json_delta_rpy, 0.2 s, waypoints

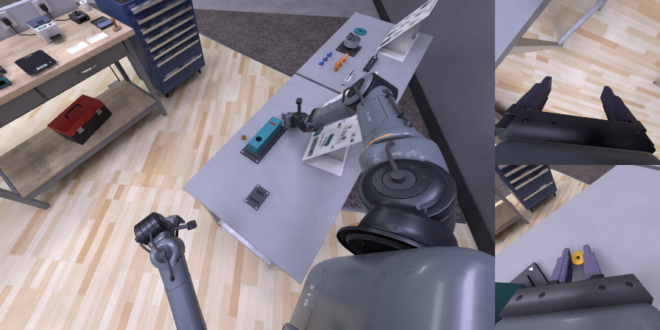R 391 -795 20, 58 -55 -60, -69 -73 0, 24. L 464 -9 62, -1 -5 -100, -56 83 -3, 94. Base. Camera 193 -55 812, 24 -40 -88, -86 -52 0

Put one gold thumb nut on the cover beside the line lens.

{"right": {"position": {"x": 0.0, "y": 0.0, "z": 2.0}, "grip": 0.00}, "left": {"position": {"x": 0.0, "y": 0.0, "z": -0.1}}, "base": {"forward": 0.0, "left": 0.2, "turn_left": 0.0}}
